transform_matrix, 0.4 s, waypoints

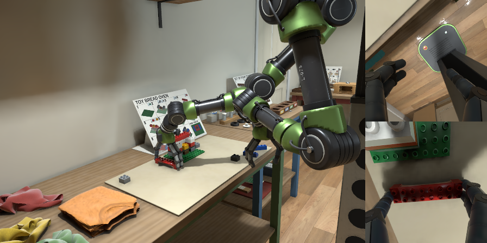R 609 158 831, -1 0 -100, -100 1 1, 123, tips 0 -70 146, 12 70 147, -12 70 147. L 200 78 897, 1 1 -100, -67 -74 -1, 75, tips 0 46 146, 12 -45 147, -12 -45 147. Base. Camera -192 996 1317, 62 -74 -26, -77 -63 -4
right matrix: -0.006 -1.000 -0.012 0.609 -1.000 0.006 -0.002 0.158 0.002 0.012 -1.000 0.831; gripper: 0.123; thumb: 0.000 -0.070 0.146; index: 0.012 0.070 0.147; middle: -0.012 0.070 0.147
left matrix: 0.740 -0.672 0.006 0.200 -0.672 -0.740 0.007 0.078 0.000 -0.009 -1.000 0.897; gripper: 0.075; thumb: 0.000 0.046 0.146; index: 0.012 -0.045 0.147; middle: -0.012 -0.045 0.147
base: 0.000 0.000 0.000

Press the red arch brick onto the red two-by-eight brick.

right matrix: -0.204 -0.971 0.125 0.610 -0.969 0.218 0.116 0.151 -0.140 -0.098 -0.985 0.902; gripper: 0.108; thumb: 0.000 -0.042 0.151; index: 0.012 0.045 0.151; middle: -0.012 0.047 0.152
left thumb: 0.000 0.047 0.146; index: 0.012 -0.046 0.147; middle: -0.012 -0.046 0.147
